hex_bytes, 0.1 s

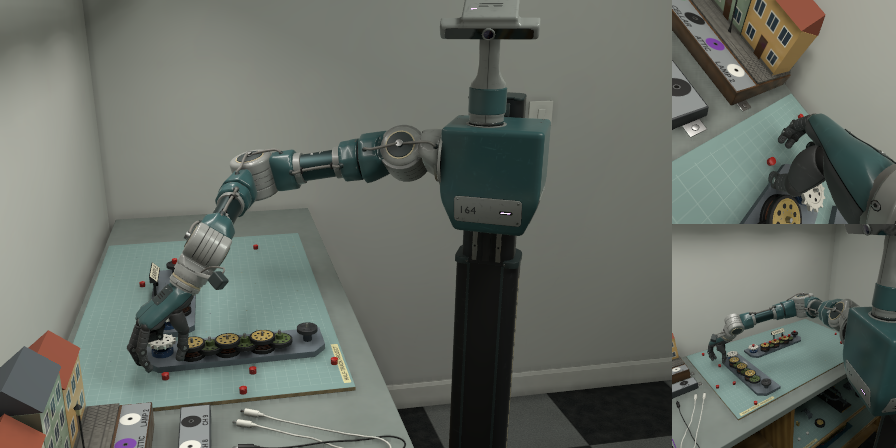R -325 650 1157, 0 100 0, -87 0 -50, 45, tips 15 17 124, 24 77 126, 7 77 126, -10 40 66, -22 39 59. Base. Camera 702, 0 32 95, 100 1 0

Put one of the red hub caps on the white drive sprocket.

7F77FB81B800800800BC08008408008007B38008007B3800800800800800800800800800800
